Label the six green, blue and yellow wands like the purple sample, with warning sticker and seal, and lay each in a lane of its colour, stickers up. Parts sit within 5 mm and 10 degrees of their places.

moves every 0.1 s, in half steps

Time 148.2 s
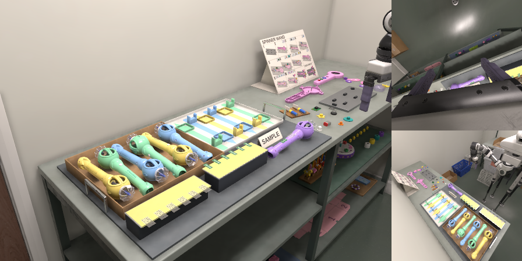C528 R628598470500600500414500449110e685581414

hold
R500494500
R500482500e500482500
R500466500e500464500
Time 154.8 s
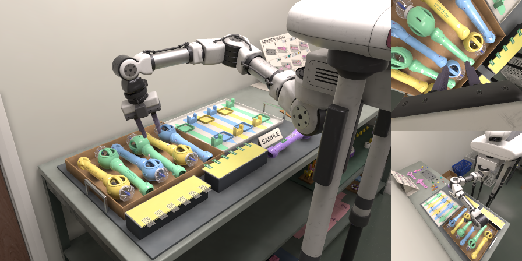C528 R462631488526596511594472518038e527573522

R408548449510434482500e385508401
R410550453514436484500e397524399
R418560459514444486500e413528401
R444564472510462490500e443518424
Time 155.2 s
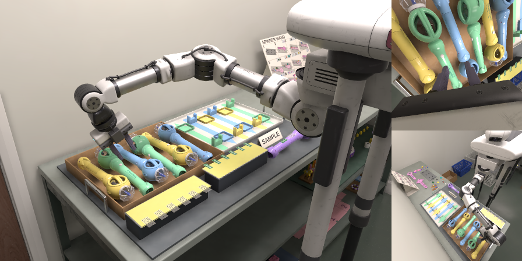C528 R443643478530590531572457555038e505577500

R472560488506482496500e472518460
R492538500502494500500e490514488
R498516502
hold
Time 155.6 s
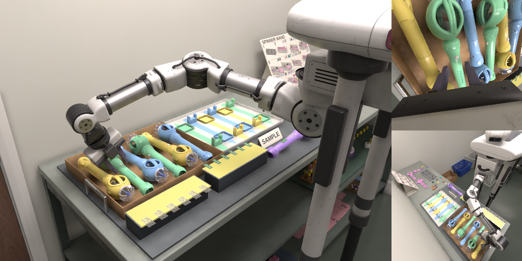C528 R439651476529589536566454560038e501580495

hold
hold
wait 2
R504518508
R506536516502500502500
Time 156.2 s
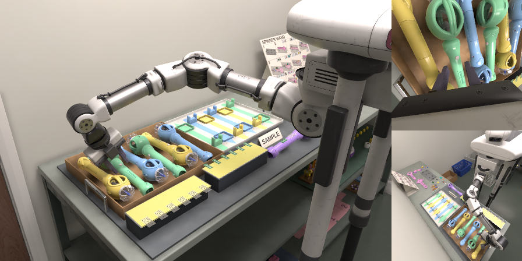C528 R440653477529589536566454560038e501580495

R508540518
R508532514
R504518508
hold
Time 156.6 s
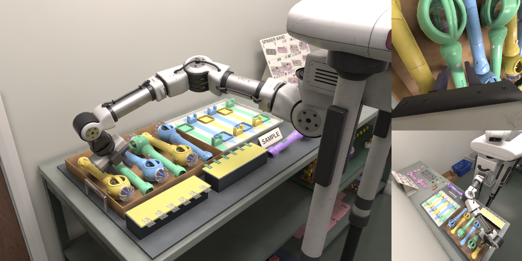C528 R441659480528589537566454559038e502584498

hold
R500500500500500500480
hold
hold
hold
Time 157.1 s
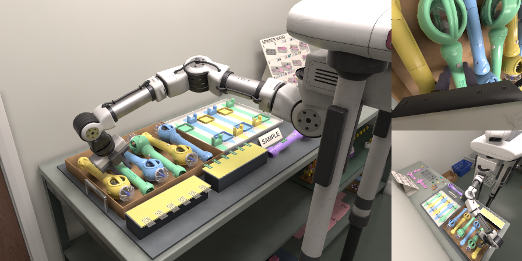C528 R441659480528589537566454559030e502584498

hold
hold
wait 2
R500472500e504478500
R500442502e508462502
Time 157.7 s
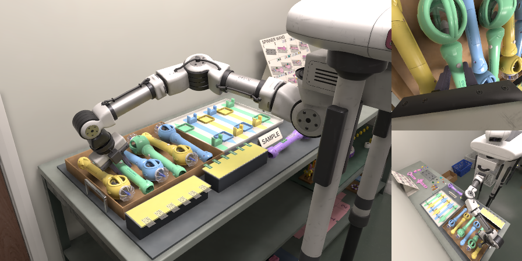C528 R441656480528589537566454559029e502582498

R506410508498504504500e516448512
R516400516494512506500e534446530
R540422542486532516500e565450568
R563460568480552524500e601464601
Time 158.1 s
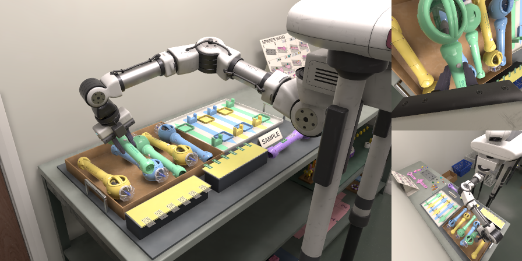C528 R447639486525593527579465550029e510571505

R575488583480562530500e627478613
R577498587482564532500e639484603
R577500587488564530500e643490587
R577500589492566526500e641488567
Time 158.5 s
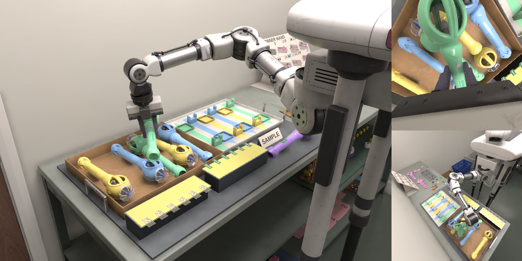C528 R463638504510599508599489510029e538567527

R577500591496566524500e634500553
R577500593500564520500e630520545
R577500593502564518500e622514529
R579500595504566514500e614496513
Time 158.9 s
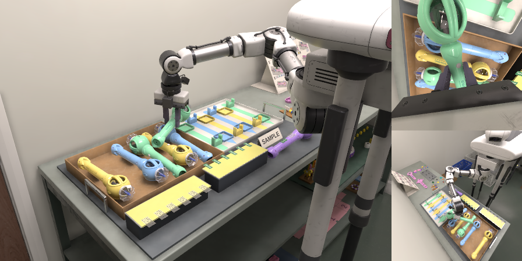C528 R480638524497600506592505462029e567569536

R581498595506566512500e606490503
R581498595506566512500e600488495
R581500597508566512500e592488489
R581500599512564510500e584494487
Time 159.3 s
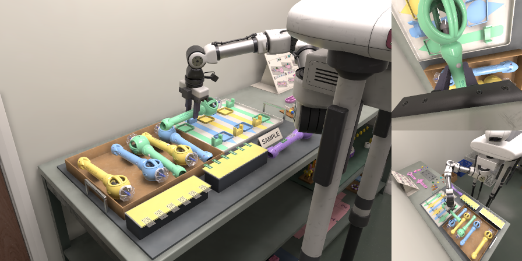C528 R498638545493599514563515424029e589567535

R581498597514564510500e580518491
R581498597518566510500
R583500601524566510500
R585498601530564508500e546484480
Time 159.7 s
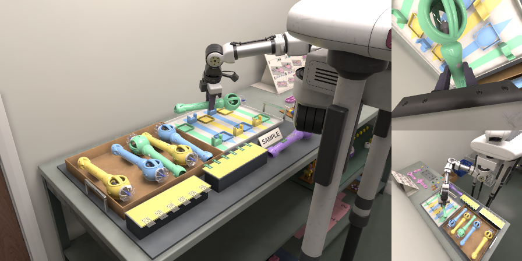C528 R513638563495596529525529407029e604569532

R587496601534564504500e534490486
R587494603538566500500e522510496
R591496603546566496500
R593494601550566488500
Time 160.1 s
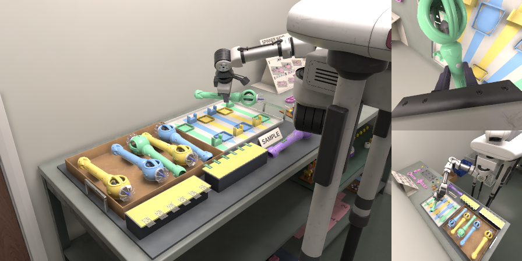C528 R535637588519581555477558422029e609569531

R595490599554564478500e452494514
R593492595556562472500e432506523
R581516581550554470500e426530529
R562546562536544472500e420548531
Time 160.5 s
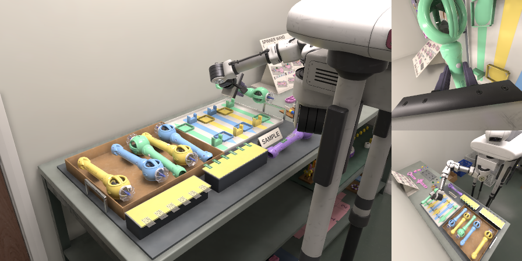C528 R554639606558551563465586462029e598571535

R534560534520526482500e440546522
R510558510508510492500e470538512
R500538498
R498516498
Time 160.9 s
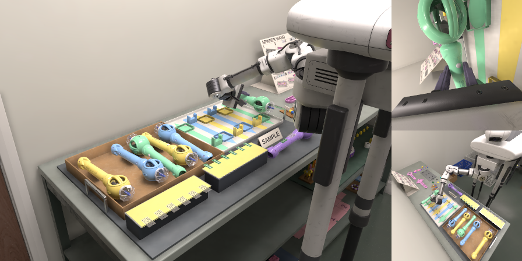C528 R557648609566544561468590471029e590579538

R498504500
hold
hold
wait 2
R504518498
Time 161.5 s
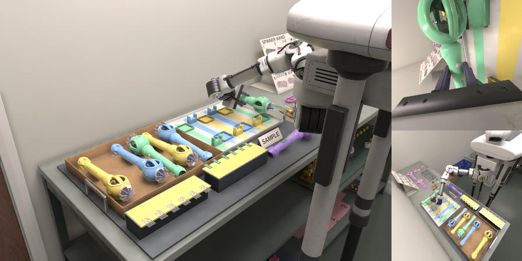C528 R557649609565544561468590470029e590580538

R508536496
R508540496
R504532498500500500510
R500518500500500500508
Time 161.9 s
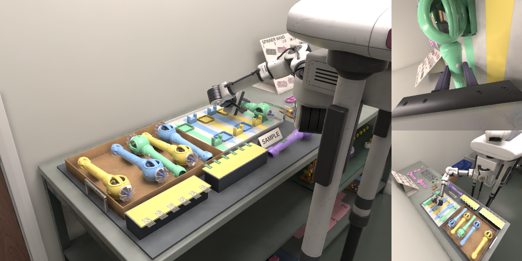C528 R559657608566544561468590470029e590585539

hold
hold
hold
hold
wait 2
